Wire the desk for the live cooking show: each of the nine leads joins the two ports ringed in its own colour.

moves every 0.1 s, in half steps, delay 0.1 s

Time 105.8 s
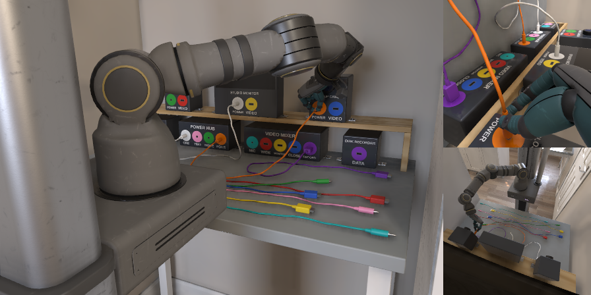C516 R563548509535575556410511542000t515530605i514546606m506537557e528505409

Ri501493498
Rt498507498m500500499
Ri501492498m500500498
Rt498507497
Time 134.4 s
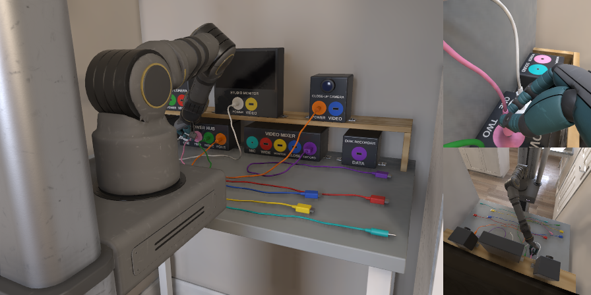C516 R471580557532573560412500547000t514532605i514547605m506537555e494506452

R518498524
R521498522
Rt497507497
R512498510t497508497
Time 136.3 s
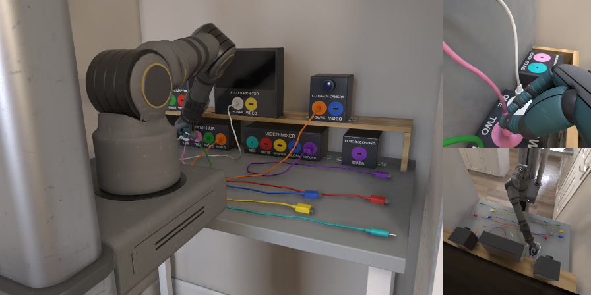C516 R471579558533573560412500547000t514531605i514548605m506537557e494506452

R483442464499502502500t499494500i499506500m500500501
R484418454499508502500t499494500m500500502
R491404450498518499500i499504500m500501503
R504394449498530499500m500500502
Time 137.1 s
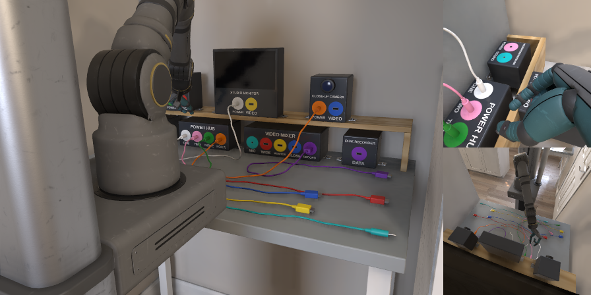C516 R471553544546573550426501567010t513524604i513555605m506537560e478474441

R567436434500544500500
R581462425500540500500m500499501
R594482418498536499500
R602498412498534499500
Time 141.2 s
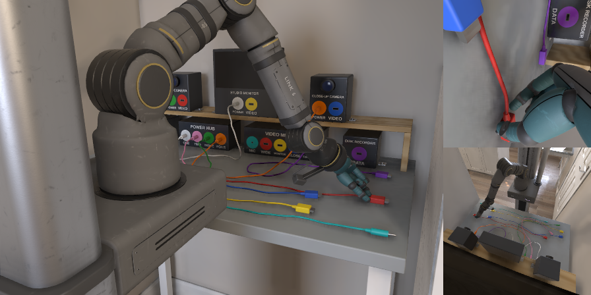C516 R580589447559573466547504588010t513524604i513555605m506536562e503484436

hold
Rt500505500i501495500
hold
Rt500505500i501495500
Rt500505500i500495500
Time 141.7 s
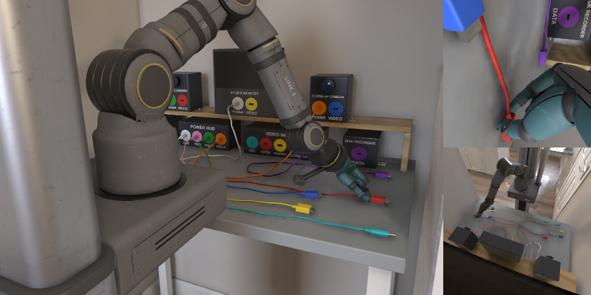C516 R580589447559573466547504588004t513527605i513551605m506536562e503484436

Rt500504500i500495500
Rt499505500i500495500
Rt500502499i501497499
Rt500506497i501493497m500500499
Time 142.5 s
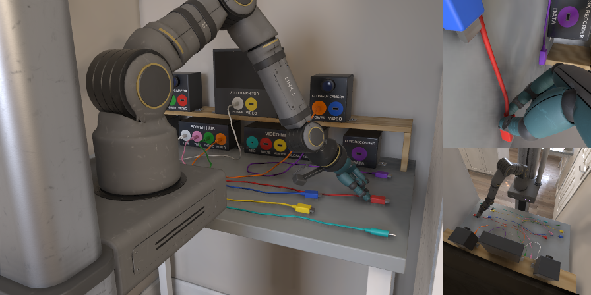C516 R580589447559573466547504588000t513529605i514548605m506536560e503484436

R500486500
R500476500
R500470500m500500497
R500470500
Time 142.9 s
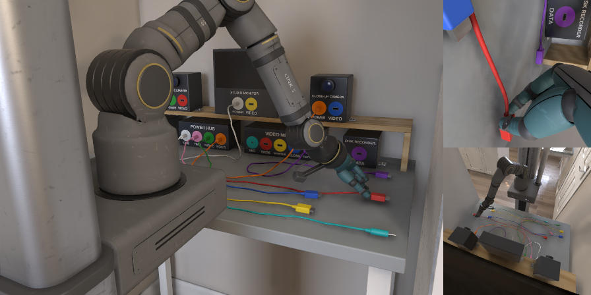C516 R580586447559573466547504588000t513529605i514548605m506536557e502481435

R500478500
R502484501m500501498
hold
hold
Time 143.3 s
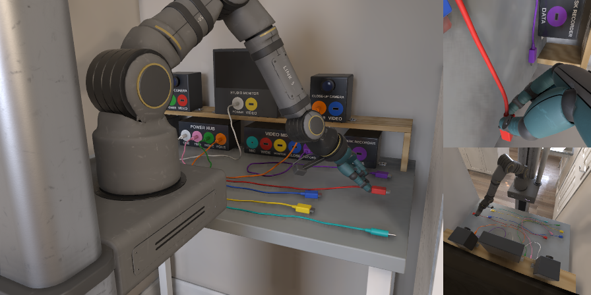C516 R580583447559573466547504588000t513529605i514548605m506537554e501479434

R500498500
hold
hold
R476484510498484493500
R453470518497470489500
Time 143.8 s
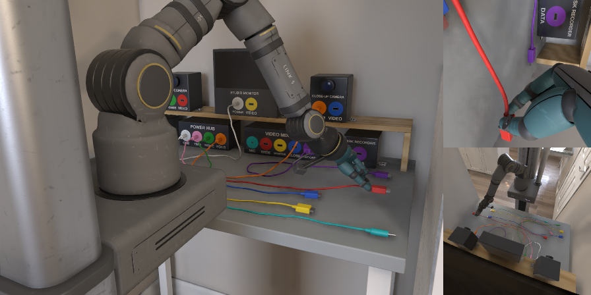C516 R580582447559573466546504588001t513529605i514548605m506537553e501479434

R433458525496458484500
R428456527497456482500
R427458531498454485500
R426462535498454485500
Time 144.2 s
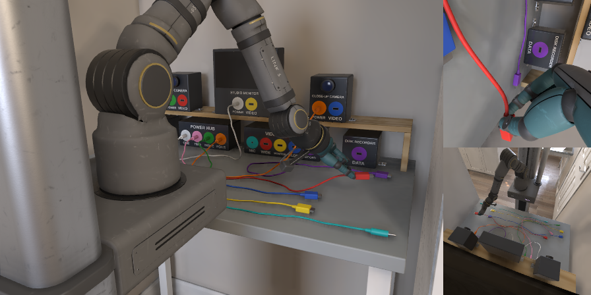C516 R569576452572566479525502597001t513529605i514548605m506537553e496473432

R424466541499454487500
R422470547499452489500
R420476554500452492500
R419482560499452496500
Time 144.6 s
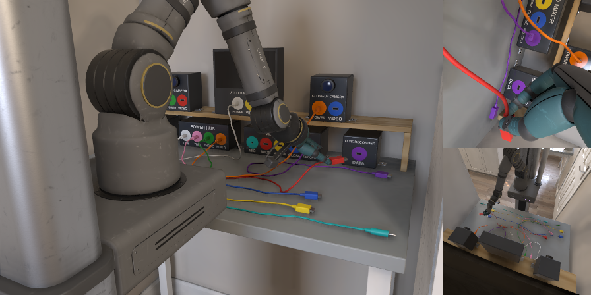C516 R557570459579561500499502600001t513529605i514548605m506537553e491467429

R418486568501452498500
R417490572502452499500
R417492574502450501500
R415492574502450501500
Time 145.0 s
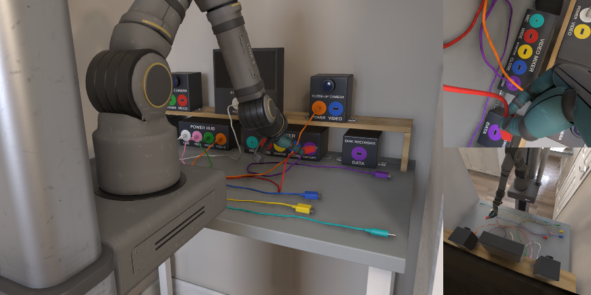C516 R541567473577559525468502595001t513529605i514548605m506537553e487464427

R417492574502450501500
R416492576502450501500
R424496578499452502500
R431502582499454504500
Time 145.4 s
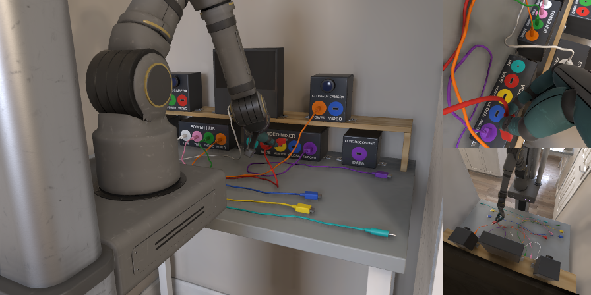C516 R527566486566559546442501582001t513529605i514548605m506537553e485464428

R450512588496456505500
R469522595493458509500
R493536604488460511500
R512548612484464514500
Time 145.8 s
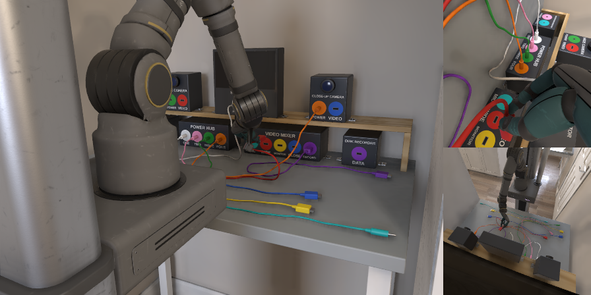C516 R519568500553562558426501567001t513529605i514548605m506537553e486467432

R527554611482468514500
R533552605484474512500
R531540581490484507500
R524528557495492505500
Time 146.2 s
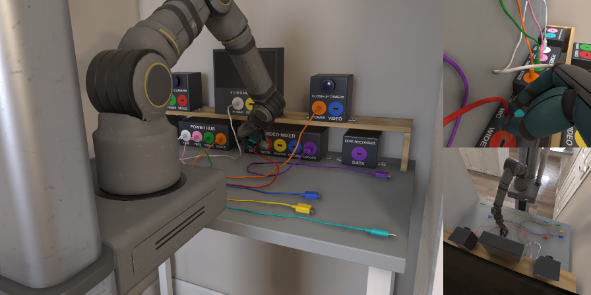C516 R523577519537571559415501553001t513529605i514548605m506537553e493480441

R514514531
R508508517
hold
hold
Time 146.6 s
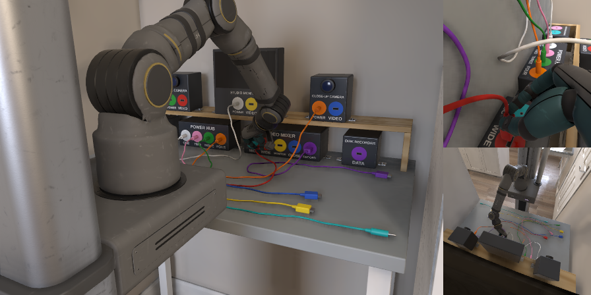C516 R525580525535573559414500551001t513529605i514548605m506537553e495489445

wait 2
R505498504500502500500
R508496508499502498500
R509496511499502498500
R509498513
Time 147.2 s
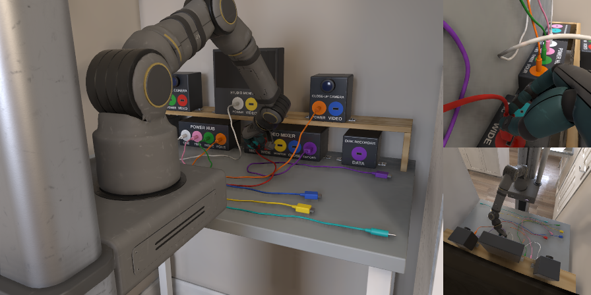C516 R526580526536573559414501551001t513529605i514548605m506537553e495489445

R509500511
R509500511
R508500508
R508500508
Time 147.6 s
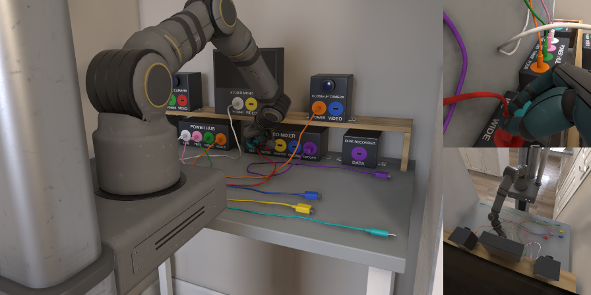C516 R527580527536573558414502552001t514529605i514548605m506537553e495490446

hold
hold
hold
hold
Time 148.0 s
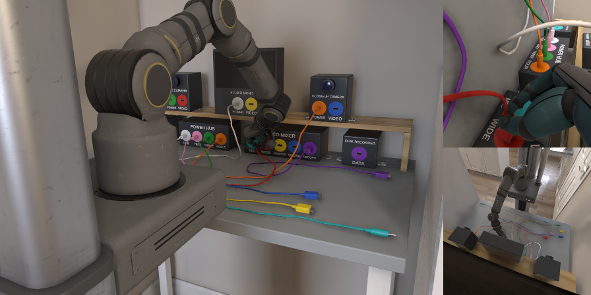C516 R527580527536573558414502551001t514529605i515548605m506537553e495491446

hold
R511498512
R514498516
R519500522
R523500523
hold
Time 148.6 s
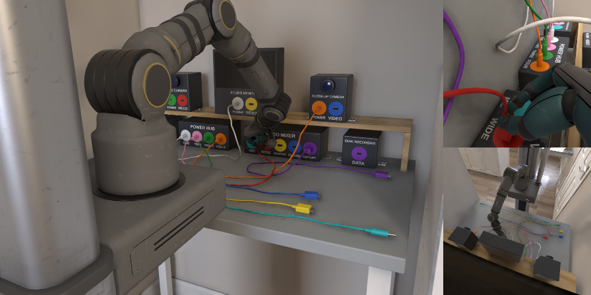C516 R527580529536573558414502551001t515530605i515548605m506537553e495492447

R518500518
R510500507
R506500502
R502500499
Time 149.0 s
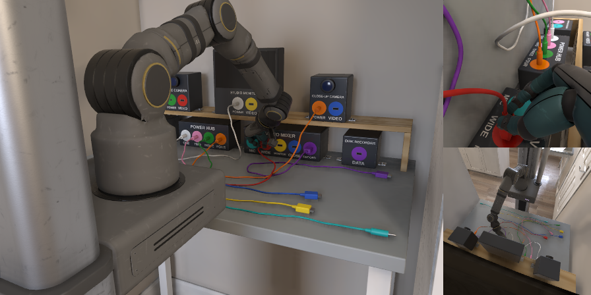C516 R528580529536573558414502551001t515529605i515548605m506537553e495492447

R501498496
R501498496
hold
hold
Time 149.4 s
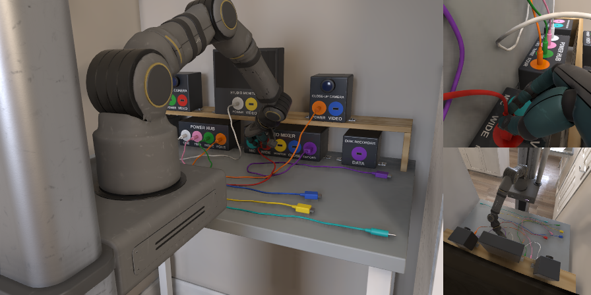C516 R528580529536573558414502552000t514530605i514548605m506537553e495491446

hold
R501496496t499507498i500493498
R499496496t499502499i499498499m500499503
R500494494t499496500i499504500m499501505
R496490491t500493500i499506500m500499506
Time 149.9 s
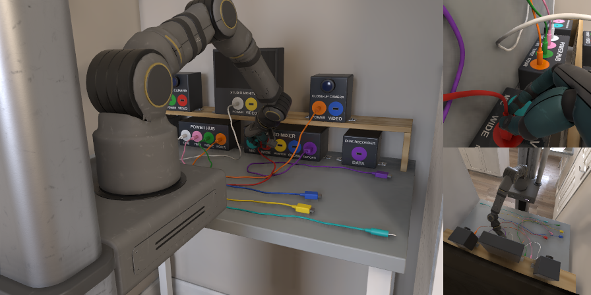C516 R528580528537573558414502552001t513530604i513550605m506537556e495491446

R490468476i499506500
R481442464500502500500t500496500m500501503
R479418457500510500500m500500502
R481402457500520500500
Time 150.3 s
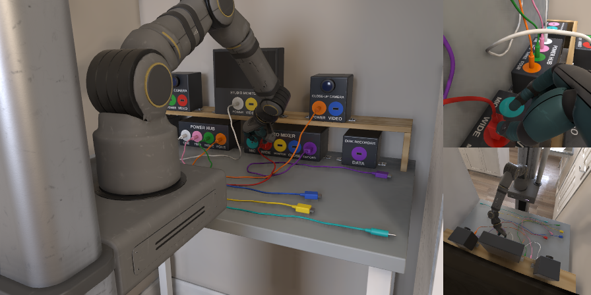C516 R526574524537572558415502552010t513524604i513555605m506537560e494486444

R488392463499532502500m500500501
R492388469498542501500m500500501
R500392471498548501500
R506402473498550499500
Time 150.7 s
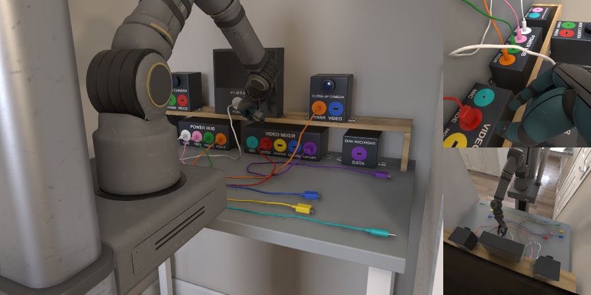C516 R524556518547573550426502567010t513524604i512556605m506537562e486470435

R516420473500550500500
R524438475500548500500
R532460474500548500500
R541478474498548499500
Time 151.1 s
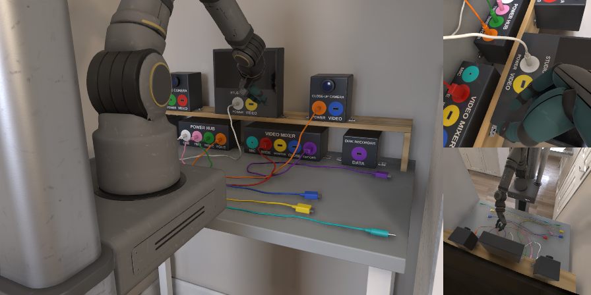C516 R528542512560573532451502587010t513524604i512556605m506537562e478460424

R545490473498550499500
R549496474498550499500
R551498475500550500500
R551498475500550500500
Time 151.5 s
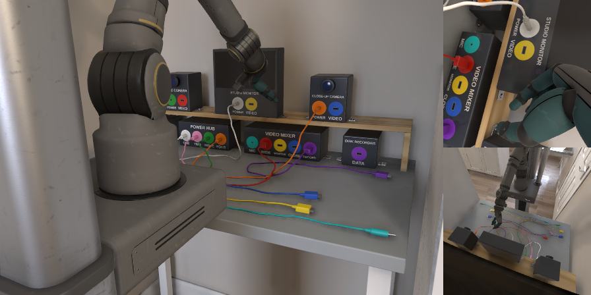C516 R536541507567573513478503597010t513524604i512556605m506537562e474459425

R553498475500550500500
R553496475500550500500
R553496475500548500500
R551496475498548499500
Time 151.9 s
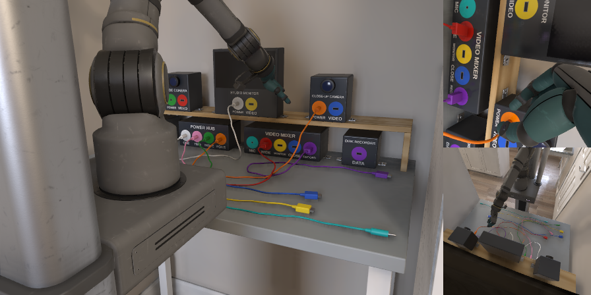C516 R543541503568574496503503600010t513524604i512556605m506537562e469462430

R551498473499548498500
R549498472499550498500
R547498472501550498500
R543500473500548500500
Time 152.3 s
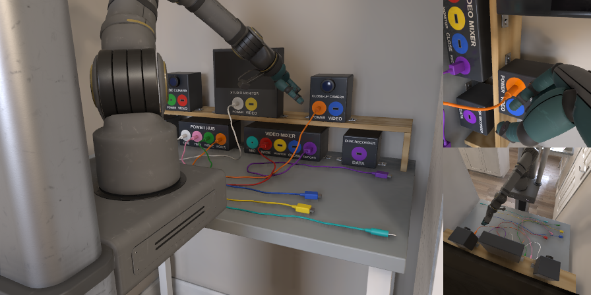C516 R552541497563573474534504594010t513524604i512556605m506537562e464468438

R536500477500540500500
R528500481498532499500
R518500486498522499500
R513500491500514500500
